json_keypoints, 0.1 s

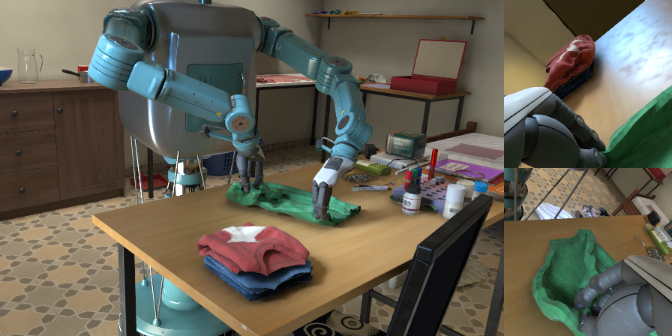R 397 -88 54, 4 -8 -100, -37 92 -9, 0, tips 14 46 121, 27 51 124, 4 56 124. L 586 -21 34, 3 -9 -100, -29 95 -9, 0, tips 16 -38 125, 22 -49 125, 6 -48 126. Base. Camera 1246 -840 440, -71 64 -28, 66 75 4
{"right": {"points": [392.7, -78.2, 174.1, 400.8, -96.9, 55.4, 393.4, -78.4, 53.6], "thumb": [14.4, 45.7, 121.2], "index": [26.7, 51.4, 123.5], "middle": [3.7, 55.6, 123.8]}, "left": {"points": [583.0, -10.7, 153.8, 583.4, -12.0, 33.3, 589.3, -31.0, 35.2], "thumb": [15.9, -38.4, 125.1], "index": [22.3, -49.2, 125.3], "middle": [6.3, -48.2, 125.9]}, "base": [0.0, 0.0, 0.000]}

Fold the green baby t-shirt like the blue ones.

{"right": {"points": [388.2, -59.3, 181.7, 396.0, -82.1, 63.7, 389.9, -63.2, 61.4], "thumb": [18.4, 66.6, 110.5], "index": [20.0, 38.7, 116.8], "middle": [4.6, 49.3, 121.0]}, "left": {"points": [580.8, -1.0, 156.4, 582.4, -5.9, 36.1, 587.7, -25.0, 38.6], "thumb": [19.1, -71.8, 108.8], "index": [17.7, -27.2, 113.7], "middle": [4.8, -36.8, 119.4]}}
